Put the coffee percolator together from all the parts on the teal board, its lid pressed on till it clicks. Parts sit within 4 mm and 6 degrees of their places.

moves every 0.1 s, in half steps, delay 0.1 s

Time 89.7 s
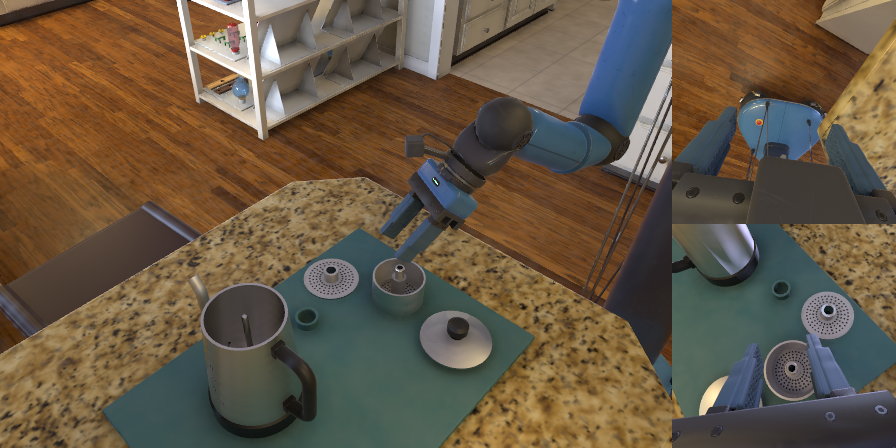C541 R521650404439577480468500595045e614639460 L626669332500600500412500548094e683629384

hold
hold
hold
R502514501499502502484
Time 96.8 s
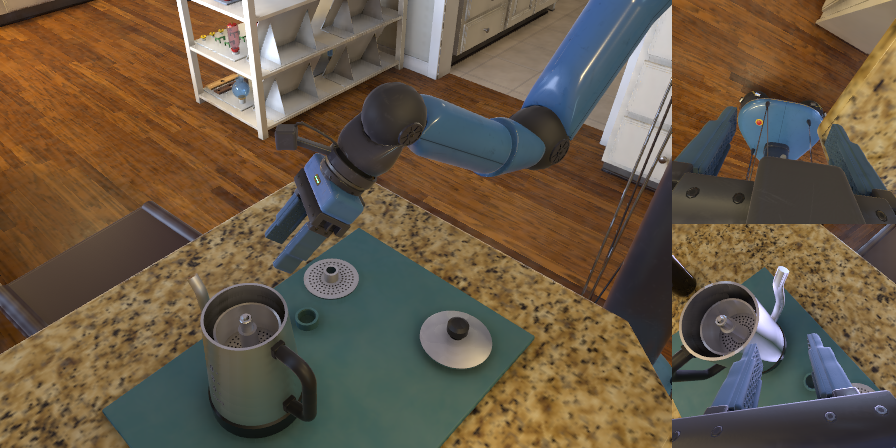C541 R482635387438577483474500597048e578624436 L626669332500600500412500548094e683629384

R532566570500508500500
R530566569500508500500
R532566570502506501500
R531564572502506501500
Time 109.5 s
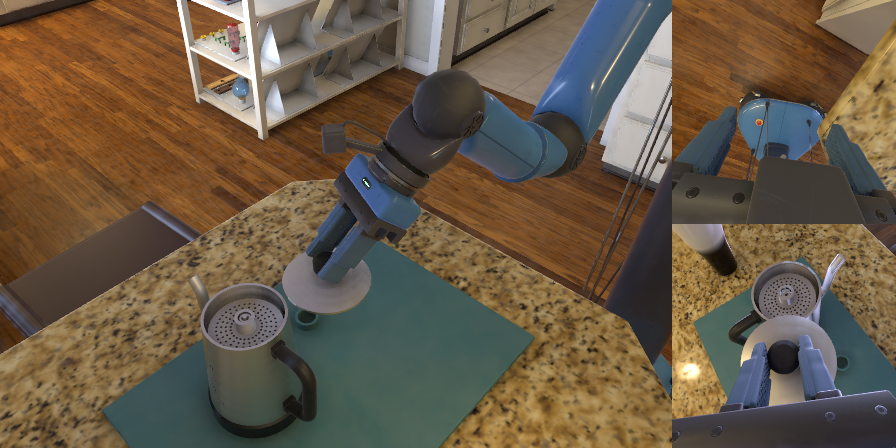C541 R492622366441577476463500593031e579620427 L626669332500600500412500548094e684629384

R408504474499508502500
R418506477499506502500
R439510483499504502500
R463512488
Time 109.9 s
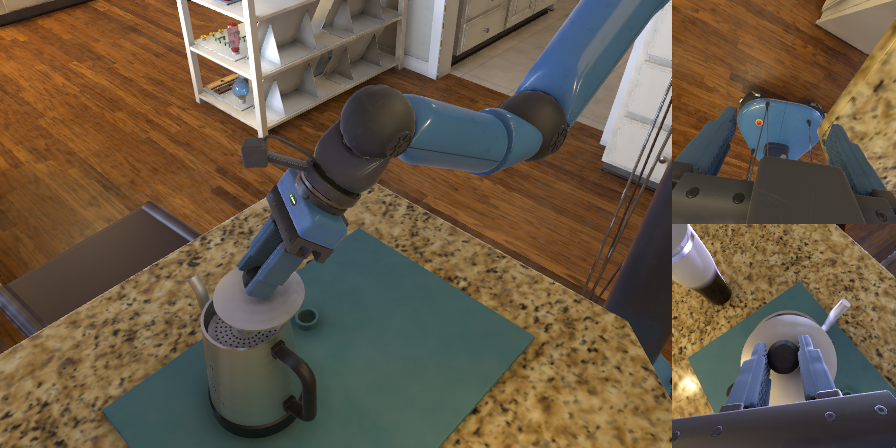C541 R471624360439577480468499595031e565606420 L626669332500600500412500548094e684629384

R485508495
hold
hold
R502500501
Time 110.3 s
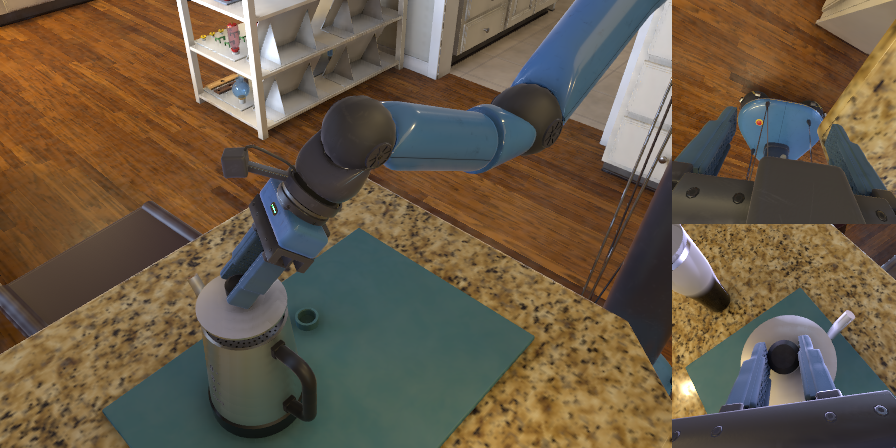C541 R469625360439577480468500595031e564605419 L626669332500600500412500548094e684629384

R500502500
R500510500498502499500
R503516499
R503520499
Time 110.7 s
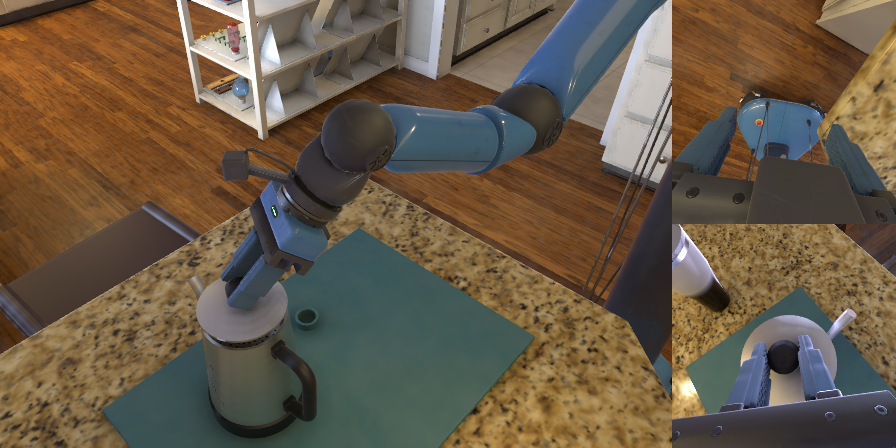C541 R469626359439577480469500595031e564605419 L626669332500600500412500548094e684629384

R502520501
R502520501
R500522500
R500528500
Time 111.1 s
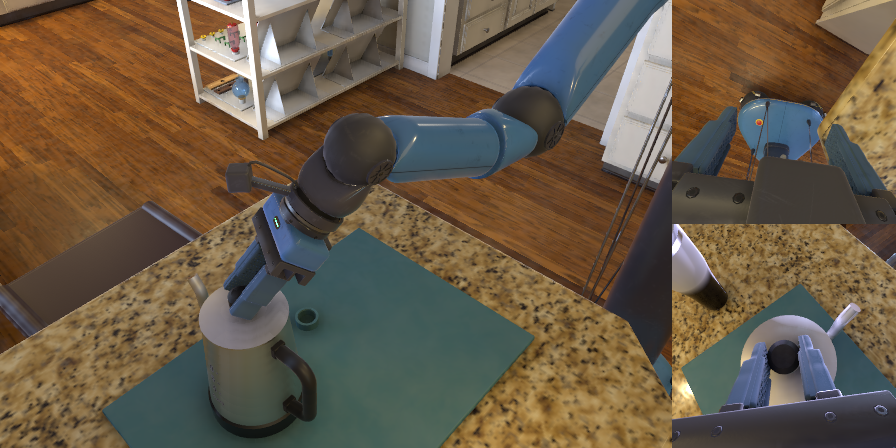C541 R469630359438576480469500595031e565606420 L626668332500600500412500548094e683629384

R500536500
hold
hold
R502524501
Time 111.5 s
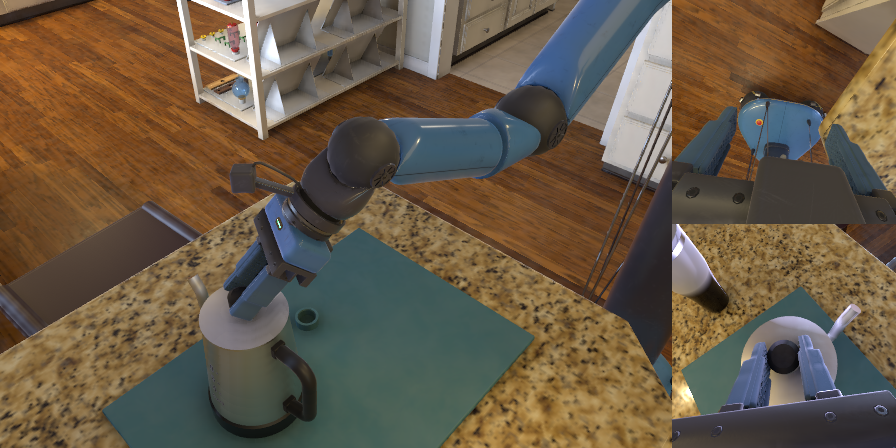C541 R469630359437575479469500595031e566607420 L627668333500600500412500548094e684629385

R502512501
R502502501
R502494501
R502492501
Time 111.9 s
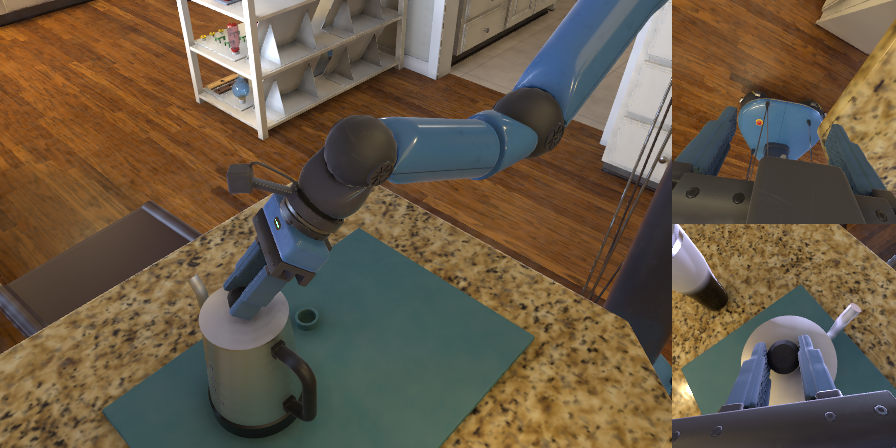C541 R469630359438576479469500595031e565607420 L626669332500600500412500548094e684629384

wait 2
R502492501500502500510
R502492501500502500509
hold
R502492501500500500500
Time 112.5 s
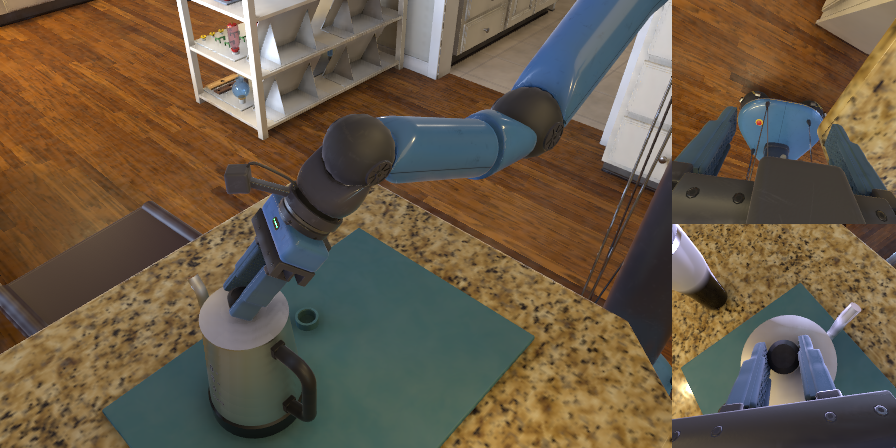C541 R469630359439577480469500595031e565606420 L626669332500600500412500548094e684629384

hold
R504502502
R502490501500500500540
R502466501500500500540
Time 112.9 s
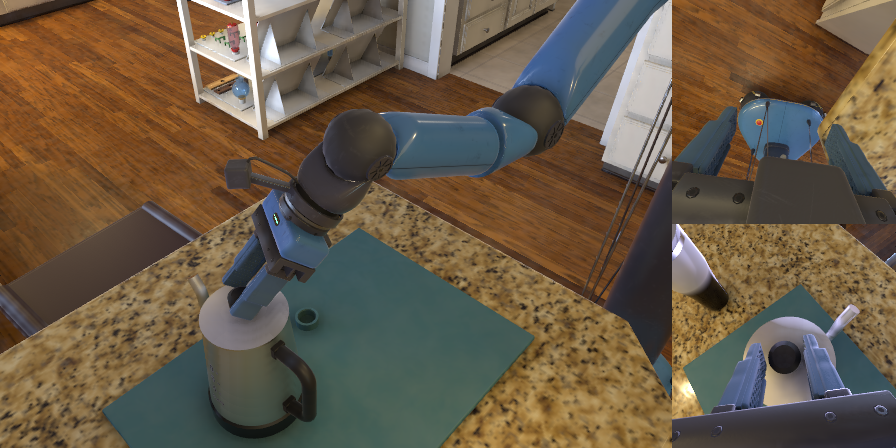C541 R470628359439577480469500595040e565606420 L626669332500600500412500548094e684629384

R513444504500500500540
R537430512501500498540
R558432518501500498540
R573442523500500500540
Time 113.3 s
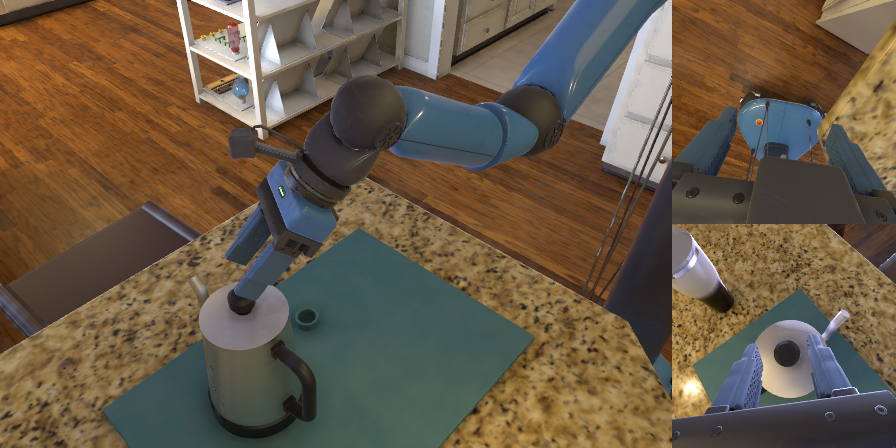C541 R473618360439577480469501595054e565606419 L626669332500600500412500548094e683629384

R571456524
R551470519
R530484511
hold
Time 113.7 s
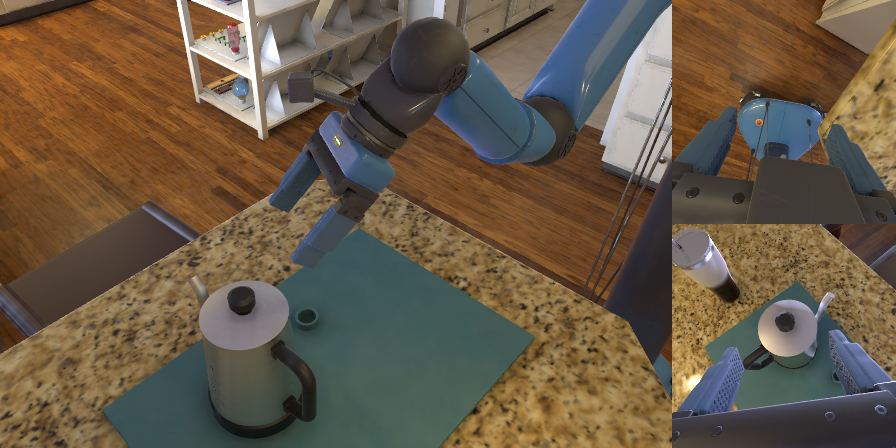C541 R488606365439576479469501595094e571611420 L626669332500600500412500548094e684629384

hold
hold
hold
R502498501
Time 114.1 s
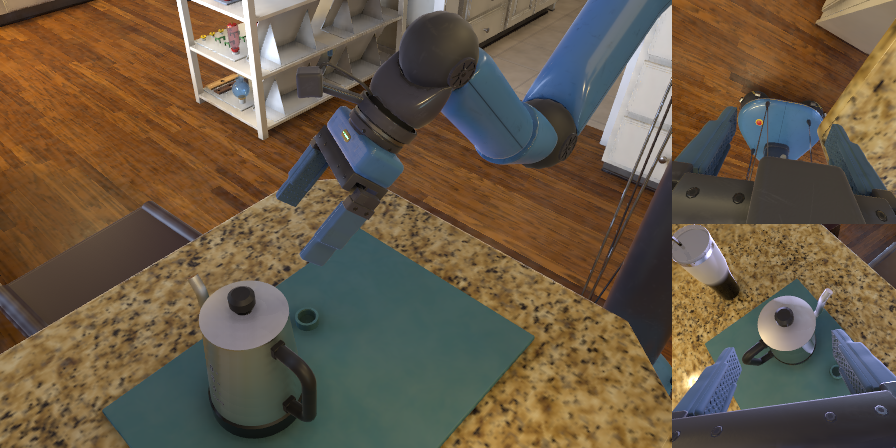C541 R488607366439577480469501595094e571611420 L626669332500600500412500548094e683629384

hold
hold
hold
hold
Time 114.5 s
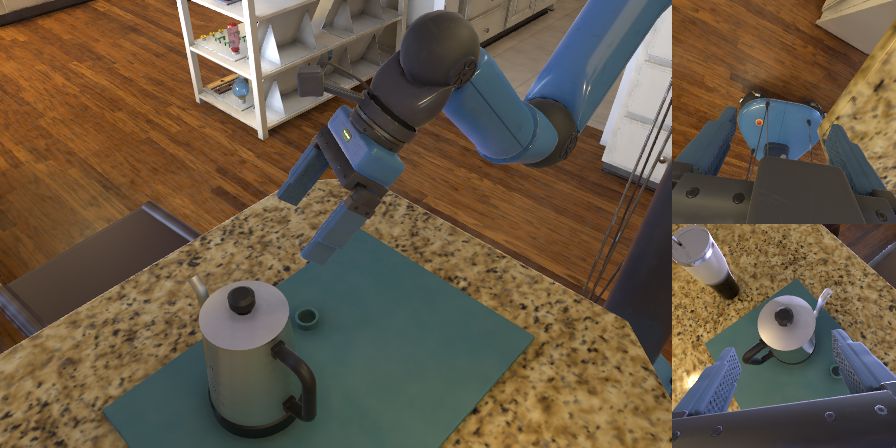C541 R488606366439577480469501595094e571611420 L626669332500600500412500548094e684629384

hold
hold
hold
hold
